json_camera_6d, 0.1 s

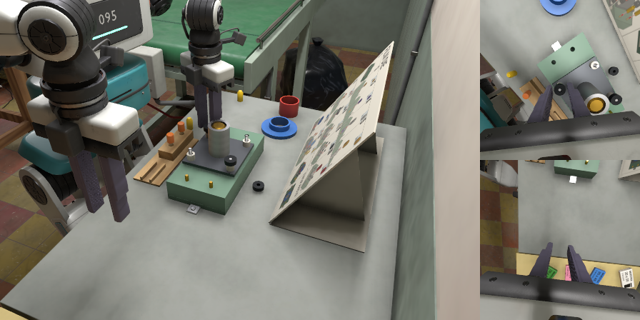R -191 67 548, -2 79 61, 92 25 -30, 35. L -73 -81 900, -1 79 61, 68 45 -58, 35. Base. Camera 577, 2 -79 -61
{"right": {"position": [-0.191, 0.067, 0.548], "rotation": [0.389, -0.556, 0.735, 0.921, 0.250, -0.298], "gripper": 0.035}, "left": {"position": [-0.073, -0.081, 0.900], "rotation": [0.733, -0.408, 0.544, 0.680, 0.453, -0.576], "gripper": 0.035}, "base": [0.000, 0.000, 0.000]}

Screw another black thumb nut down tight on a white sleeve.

{"right": {"position": [-0.191, 0.067, 0.548], "rotation": [0.389, -0.556, 0.735, 0.921, 0.250, -0.298], "gripper": 0.035}, "left": {"position": [-0.073, -0.081, 0.900], "rotation": [0.733, -0.408, 0.544, 0.680, 0.453, -0.576], "gripper": 0.000}, "base": [0.000, 0.000, 0.000]}
